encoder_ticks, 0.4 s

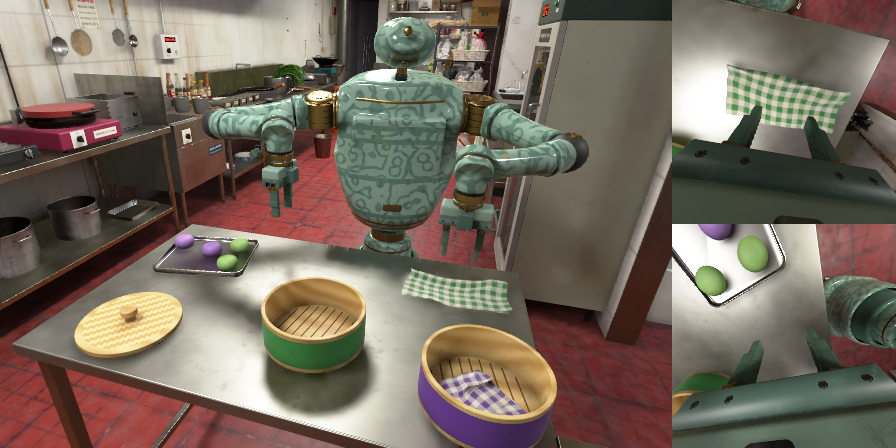R joints 85 71 -73 129 128 -118 21, 385 -302 146, -1 0 -100, -97 24 1, 60. L joints 92 35 -86 99 120 -111 87, 501 148 106, -2 0 -100, 23 97 0, 60. Torso joints 275. Base. Camera 1354 -58 554, -90 -9 -42, -11 99 1
3014,2857,1222,3521,3506,707,2287,60,3090,2444,1074,3180,3411,787,3041,60,275,0,0,2048

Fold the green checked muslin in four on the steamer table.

3015,2857,1222,3522,3507,707,2287,60,3030,2411,1084,3100,3330,824,2953,60,275,0,0,2048
